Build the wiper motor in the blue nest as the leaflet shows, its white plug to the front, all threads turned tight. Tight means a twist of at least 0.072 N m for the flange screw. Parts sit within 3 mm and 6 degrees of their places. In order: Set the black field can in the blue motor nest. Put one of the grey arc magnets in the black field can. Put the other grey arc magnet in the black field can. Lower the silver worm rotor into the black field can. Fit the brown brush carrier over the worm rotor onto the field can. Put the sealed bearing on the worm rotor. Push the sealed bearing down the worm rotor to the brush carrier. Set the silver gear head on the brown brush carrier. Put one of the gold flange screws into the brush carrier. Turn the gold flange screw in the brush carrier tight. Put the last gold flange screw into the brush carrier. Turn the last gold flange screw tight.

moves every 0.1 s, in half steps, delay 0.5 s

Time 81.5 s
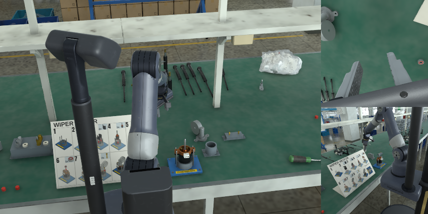C532 R493744631504594533427525437043e484640542

R434582529492476515500
R438586525492478515500
R440588522491480513500
R439586521491480513500
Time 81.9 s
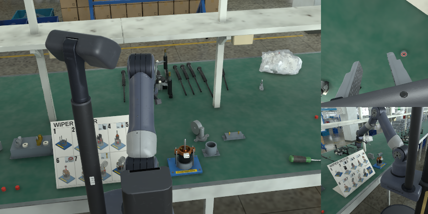C532 R475751644493595530443521421043e479647555

R442580518492482512500
R447574515492482512500
R461554511495488509500
R476532506498492506500
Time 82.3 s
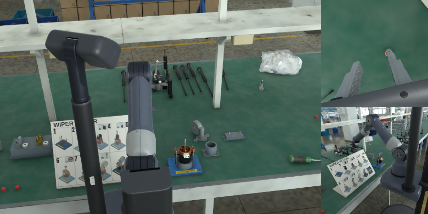C532 R460770651479595521457511411043e476661569

R489512501
hold
hold
R503498500
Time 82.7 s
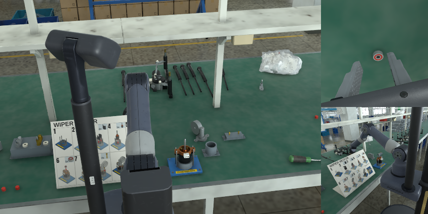C532 R448787655469594511469501405043e472679580

hold
R500500500
R490506502
R479516506
R471528509
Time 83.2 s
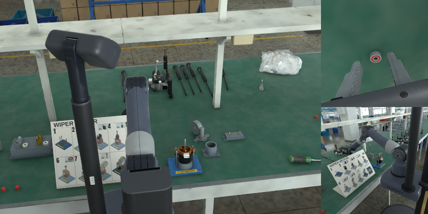C532 R446790655467594510471500404043e471684582

R471536509
R478534504
R487524502
R496512502
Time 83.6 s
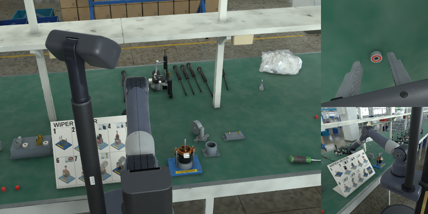C532 R445790656467594510471500404043e470685583

hold
hold
R501498496501498501460
R500498497500498500460
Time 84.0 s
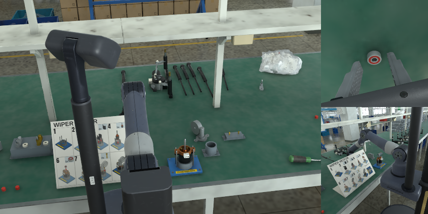C532 R439797658467594510471500404043e467692585

R501498499500500500461
hold
hold
hold
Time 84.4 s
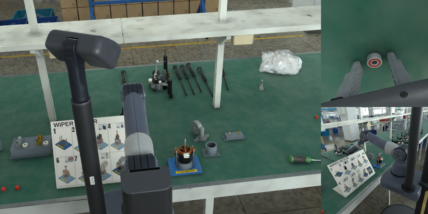C532 R438799658467594510471500404043e467694585

hold
hold
R501492499
R500482497
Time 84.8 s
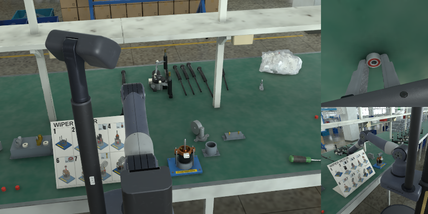C532 R438799658467594510471500404023e467693585

R498460493500502500500
R494436486501504499500
R489414477501506496500
R484402467501510496500
R482396463501512496500
R482398460502512494500
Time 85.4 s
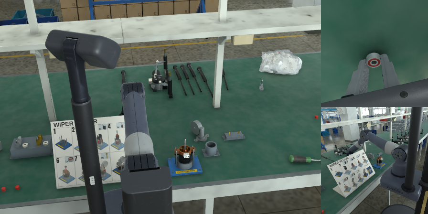C532 R438797658467594510471500404022e467692585

R483400458502510494500
R483400458502510494500
R483398458504512496500
R485400457504512496500
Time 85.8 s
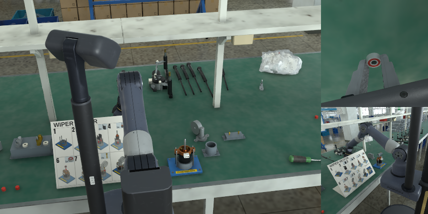C532 R435778652470594513465502406022e465677578

R486400458503512497500
R486398458503512497500
R486398456505512497500
R487402451505514497500
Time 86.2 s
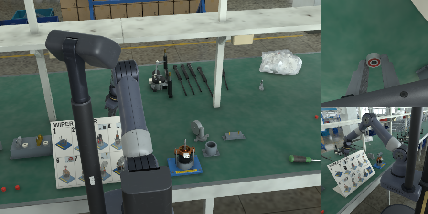C532 R432756643476595518458506410022e463658565

R485410441504516498500
R483422429503518500500
R481458413500522503500
R481494403498524506500
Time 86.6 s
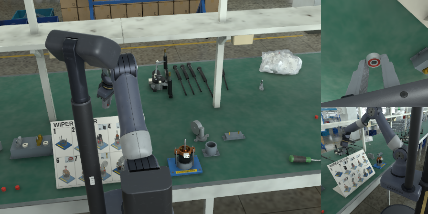C532 R428735635480595523450510414022e463645550

R486532405496524507500
R489558413495522509500
R492574421492520509500
R495580424492518509500
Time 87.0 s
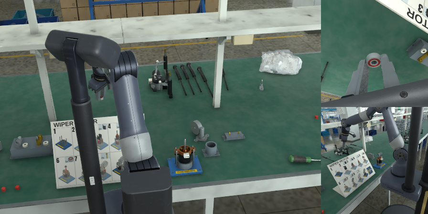C532 R425717621484594529439514422022e464636533

R499578429493516507500
R500570436495514506500
R503552452495512503500
R504532469496508502500
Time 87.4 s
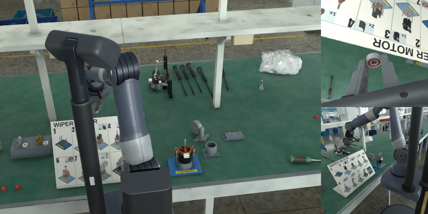C532 R422726601484594529426508434022e467631520

R503516484
hold
R503500500499500501500
R501498501
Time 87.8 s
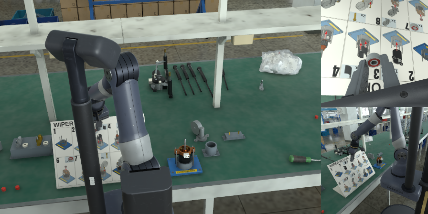C532 R421742587483595526418502443022e466631518

hold
hold
B500495500
B500486500
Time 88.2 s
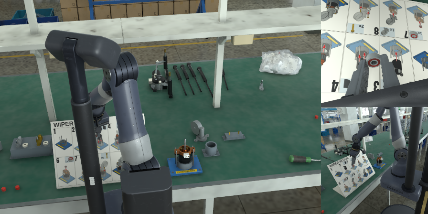C532 R422745584483595526417500445022e465631518

B500476500
B500466500
B500458499
B500449499
B500443499
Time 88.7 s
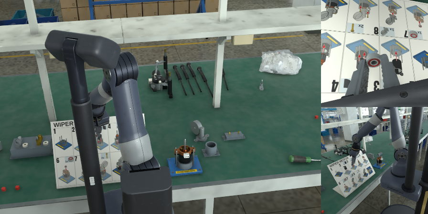C532 R422745584483595525417500445022e466631518

B500439500
B500435500
B500433499
B500432499
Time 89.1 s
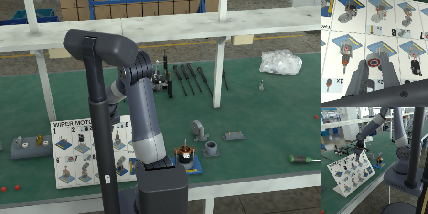C532 R436745586483595525416500445022e480631520

B500432499
B500434499
B500437499
B501444500
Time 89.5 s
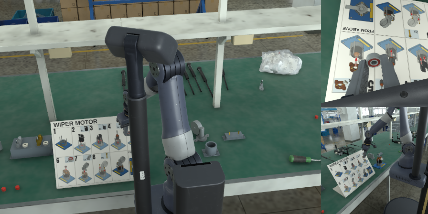C532 R462745590483595525416500445022e506631524

B501450500
R499500499 B500457500
B499465499
B500475500
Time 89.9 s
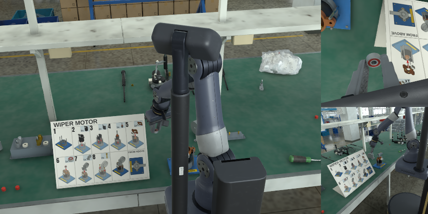C532 R492745594483595525416500445022e535631528

B500485500
hold
hold
hold
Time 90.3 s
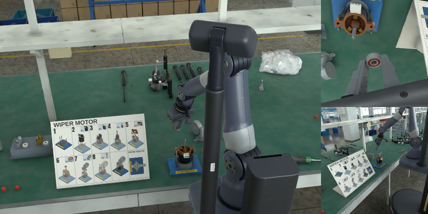C532 R514745598483595525416499445022e557631531

hold
hold
R499516499501500501500
R496532499504500504500
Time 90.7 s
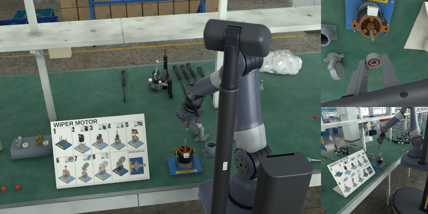C532 R522745598483595525416499445022e564631532

R494540498506500502500
R497534497506498502500
R499520499
hold
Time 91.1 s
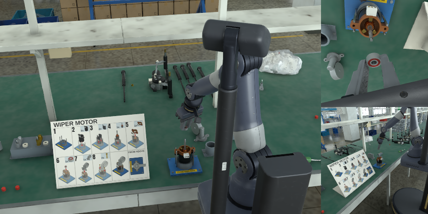C532 R521745598483595525416500445022e564631532

hold
hold
R506506500
R511512499
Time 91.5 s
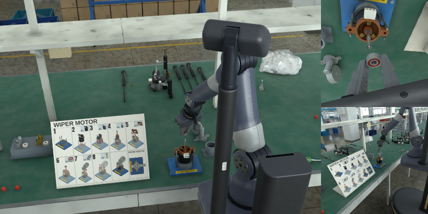C532 R520752598481594528416500445022e561633536

R510516498
R504516498
R501510501
hold
hold
